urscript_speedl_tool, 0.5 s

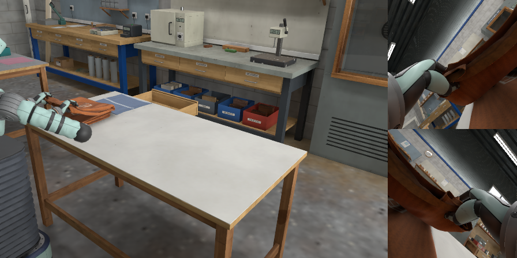R -636 661 1742, 45 53 72, 28 -85 45, 2, tips 14 32 104, 18 46 105, 6 46 105. L -809 661 1858, 45 53 72, -28 85 -45, 1, tips 14 -35 103, 17 -50 105, 2 -48 105. Base. Camera 1575, 1 40 92, 100 -3 0

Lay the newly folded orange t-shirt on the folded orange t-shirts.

speedl(in_tool([0.000, -0.058, -0.011, -0.07, 0.00, 0.00]), a=5) # right
rq_move(255) # right
set_thumb([0.000, 0.000, 0.000]) # right
set_index([0.000, 0.000, 0.000]) # right
set_middle([0.000, 0.000, 0.000]) # right
speedl(in_tool([0.002, 0.055, -0.008, 0.08, 0.01, -0.01]), a=5) # left
rq_move(255) # left
set_thumb([0.000, 0.000, 0.000]) # left
set_index([0.000, 0.000, 0.000]) # left
set_middle([0.000, 0.000, 0.000]) # left
set_base([0.000, 0.000, 0.000])
